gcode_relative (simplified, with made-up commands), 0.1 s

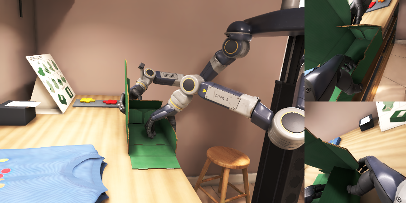R 575 -226 80, 3 88 -48, 95 -18 -26, 58, tips 16 10 124, 21 83 126, 4 83 125, -12 79 122, -28 81 109. L 496 -38 19, -10 -2 -99, -76 64 7, 57, tips 15 -10 124, 21 -81 125, 3 -84 123, -12 -78 122, -28 -80 109. Base. Camera 797 678 331, -32 -92 -23, -95 31 7

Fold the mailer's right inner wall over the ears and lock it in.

T1 G91 G1 X0.0 Y0.0 Z0.0 A0.0 B0.0 C0.0 S58.4
T1 M100 (thumb) -0.1 -4.1 -0.6
T1 M100 (index) 0.1 4.4 0.6
T1 M100 (middle) 0.0 4.4 0.0
T1 M100 (ring) 0.0 10.1 0.0
T1 M100 (little) 0.0 10.0 0.0
T2 G91 G1 X0.0 Y0.0 Z0.0 A0.0 B0.0 C0.0 S56.1
